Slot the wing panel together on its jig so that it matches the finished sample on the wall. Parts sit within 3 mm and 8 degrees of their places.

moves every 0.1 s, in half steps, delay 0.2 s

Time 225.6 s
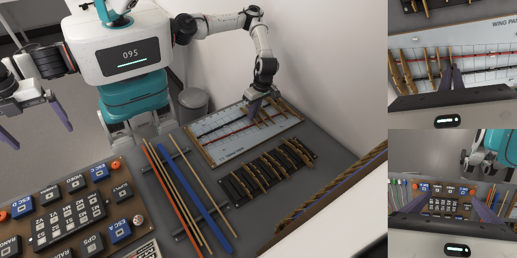C550 R393624343500600500588500547128e326589349 L565678414500600500414500449013e561601489

hold
L499490494
L498474484
L496466455
L491470422
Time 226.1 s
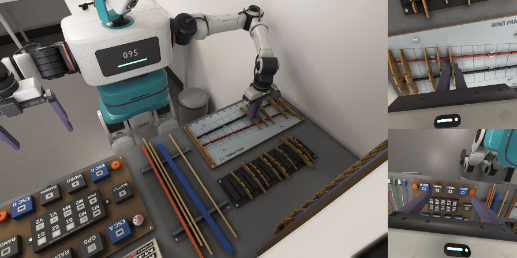C550 R393624343500600500588500547128e326589349 L565675412500600499414500449013e561601487

L488482395
L486494379
L483500373
L481500370
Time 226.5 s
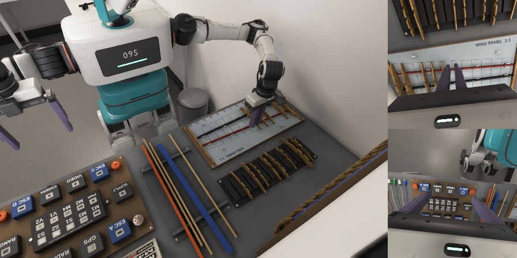C550 R393624343500600500588500547128e326589349 L563671391500600500414500449013e566612466

L484500369
L484500369
L485502373
L486504379
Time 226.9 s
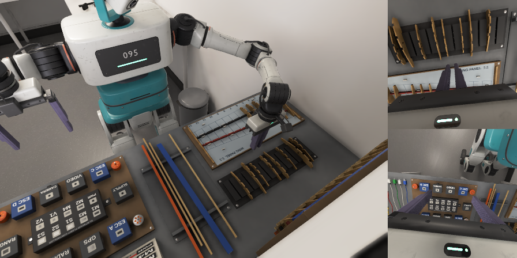C550 R393624343500600500588500547128e326589349 L559671363499600501414500449013e562617436

L489508404
L495514437
L501514466
hold
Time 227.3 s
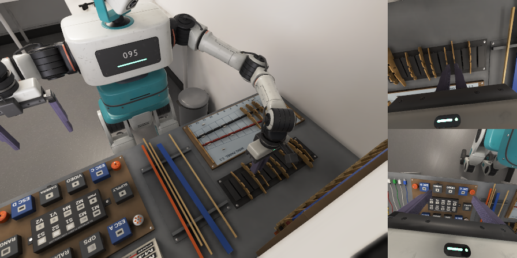C550 R393624343500600500588500547128e326589349 L556672342500600501414500449013e553616416

hold
hold
hold
L500502500
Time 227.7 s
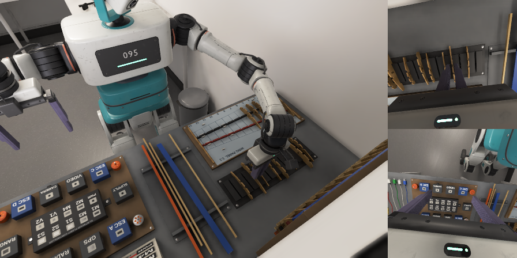C550 R393624343500600500588500547128e326589349 L556673341500600500414500449013e553616415

hold
L500502500
hold
hold
L500502498
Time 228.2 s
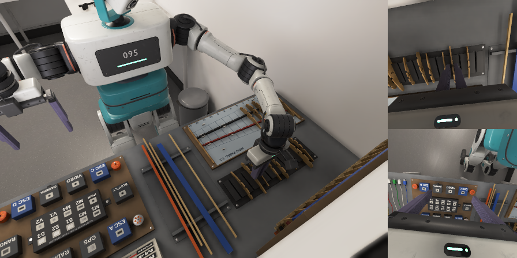C550 R393624343500600500588500547128e326589349 L556674341500600500414500449013e553616415

L500510498
L500518498
L500522498
L500524498
L500520500
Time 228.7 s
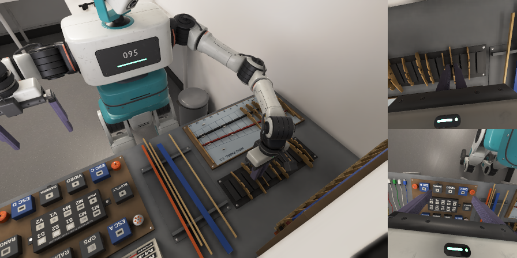C550 R393624343500600500588500547128e326589349 L556676340500600500414500449013e552617415

L500512502
L500504500
hold
L500500500500500500487
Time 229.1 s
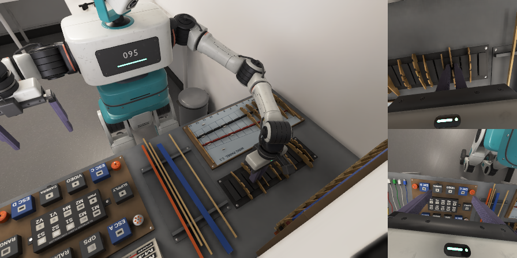C550 R393624343500600500588500547128e326589349 L556680340500600500414500449013e552619415

hold
hold
hold
hold
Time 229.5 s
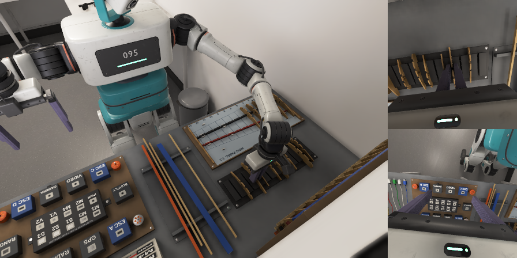C550 R393624343500600500588500547128e326589349 L556680340500600500414500449003e552619415

hold
hold
hold
L500498500
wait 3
L502480500
L501460504
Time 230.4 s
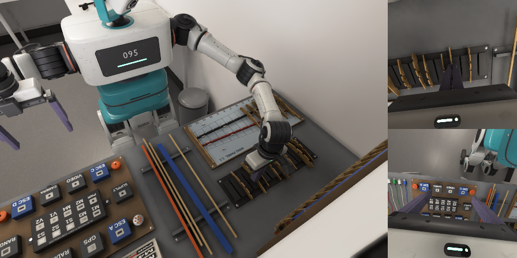C550 R393624343500600500588500547128e326589349 L556679340500600500414500449003e552619415

L499448520
L500450542
L501468579
L501490609502500502500
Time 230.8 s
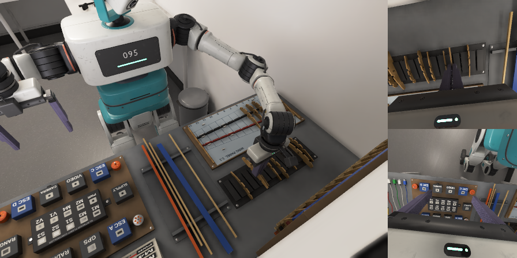C550 R393624343500600500588500547128e326589349 L557670345501600499414500449003e555615419

L503500628
L502502633
L502502635
L502502635
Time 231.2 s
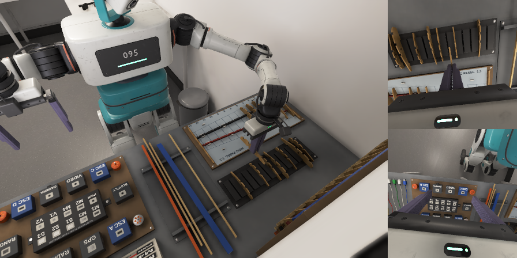C550 R393624343500600500588500547128e326589349 L557668370501600498414500449003e564616445

L502502632
L501504627
L500512603
L500524575
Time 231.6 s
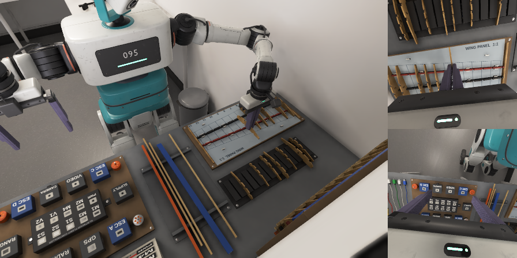C550 R393624343500600500588500547128e326589349 L557669399501600499414500449003e565609474

L500530542
L502528516500500500500
L502516502
hold
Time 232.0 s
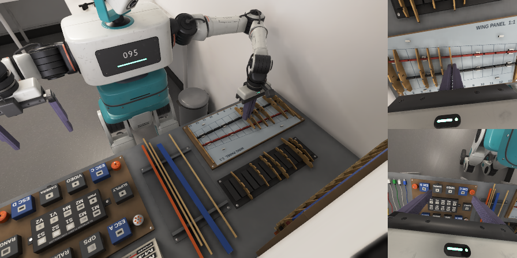C550 R393624343500600500588500547128e326589349 L557674410500600499414500449003e562603485

hold
L500504498
L500508498
L500510500
L500510500
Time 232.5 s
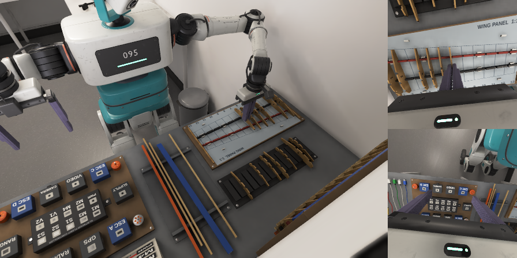C550 R393624343500600500588500547128e326589349 L557675409500600499414500449003e562604485

L500512500
L500512500
L500508500
hold
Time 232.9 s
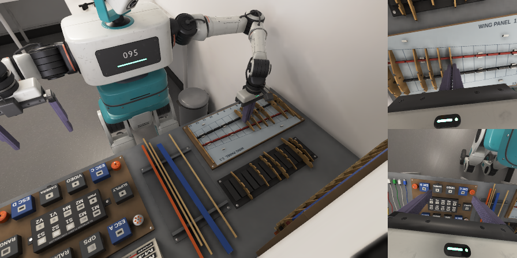C550 R393624343500600500588500547128e326589349 L557677409500600499414500449003e562604484

hold
L500502500500500500510
hold
hold
hold
